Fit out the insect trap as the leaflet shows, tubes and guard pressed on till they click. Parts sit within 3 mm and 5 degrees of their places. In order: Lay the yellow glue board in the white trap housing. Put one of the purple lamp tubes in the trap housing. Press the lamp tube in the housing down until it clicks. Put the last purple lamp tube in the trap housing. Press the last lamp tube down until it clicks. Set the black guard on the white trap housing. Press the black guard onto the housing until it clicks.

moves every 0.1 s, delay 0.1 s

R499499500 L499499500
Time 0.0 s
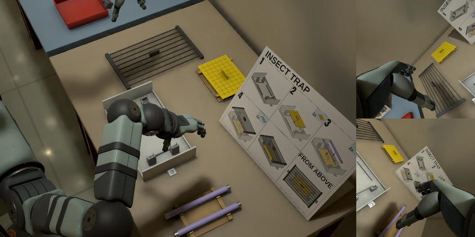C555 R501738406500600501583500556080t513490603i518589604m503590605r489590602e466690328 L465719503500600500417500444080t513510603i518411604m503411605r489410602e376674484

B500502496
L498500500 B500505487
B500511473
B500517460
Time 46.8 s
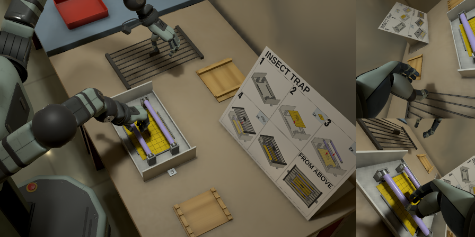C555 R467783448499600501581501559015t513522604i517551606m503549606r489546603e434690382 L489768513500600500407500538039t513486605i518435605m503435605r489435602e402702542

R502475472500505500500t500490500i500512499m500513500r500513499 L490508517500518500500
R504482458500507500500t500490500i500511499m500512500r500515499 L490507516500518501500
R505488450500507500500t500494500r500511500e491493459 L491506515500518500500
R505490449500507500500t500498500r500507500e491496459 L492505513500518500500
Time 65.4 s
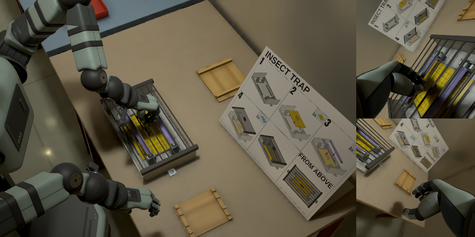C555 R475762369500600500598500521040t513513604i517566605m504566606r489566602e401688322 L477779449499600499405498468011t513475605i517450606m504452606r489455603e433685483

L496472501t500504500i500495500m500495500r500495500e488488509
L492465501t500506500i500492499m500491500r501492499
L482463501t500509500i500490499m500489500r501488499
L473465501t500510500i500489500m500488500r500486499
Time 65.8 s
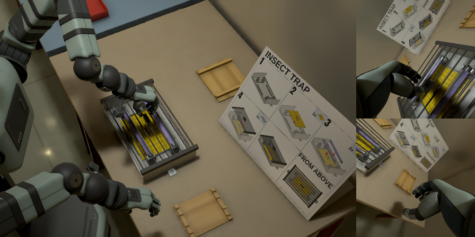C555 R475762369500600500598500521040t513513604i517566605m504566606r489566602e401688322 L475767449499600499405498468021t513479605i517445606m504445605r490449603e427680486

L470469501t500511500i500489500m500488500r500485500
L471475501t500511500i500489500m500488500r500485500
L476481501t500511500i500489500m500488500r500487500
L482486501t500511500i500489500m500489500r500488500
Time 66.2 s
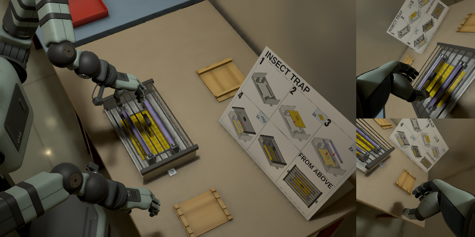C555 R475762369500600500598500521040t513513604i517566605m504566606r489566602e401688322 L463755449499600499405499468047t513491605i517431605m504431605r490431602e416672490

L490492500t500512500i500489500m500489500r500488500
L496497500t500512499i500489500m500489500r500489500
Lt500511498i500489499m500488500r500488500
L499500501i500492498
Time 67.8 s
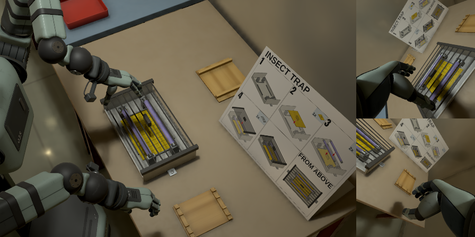C555 R475762369500600500598500521040t513513604i517566605m504566606r489566602e401688322 L460752449498600499405498468080t513511603i518411604m503411605r490410603e412670492

done
